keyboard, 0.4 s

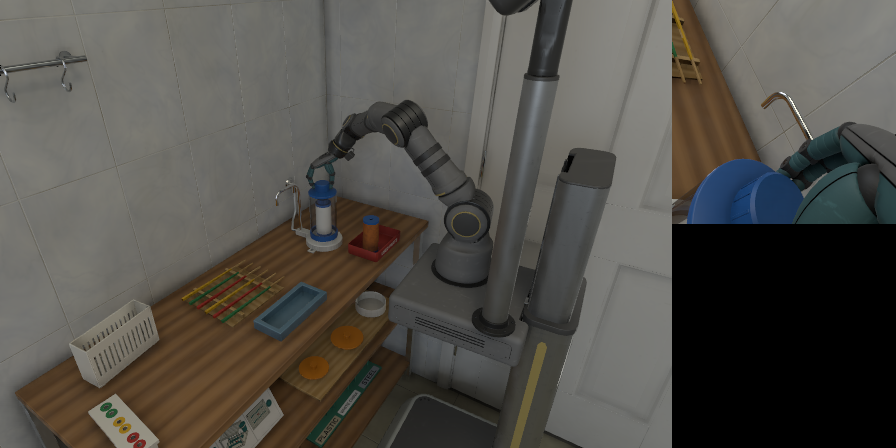R -57 571 1300, -1 100 0, -99 -1 12, 40, tips 13 10 104, 17 63 105, 3 63 105. Base. Camera 783, -1 48 88, 100 2 0

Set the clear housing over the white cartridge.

> d1 f2 w1 e44 x15 thumb -1 -1 0 middle 0 -1 0
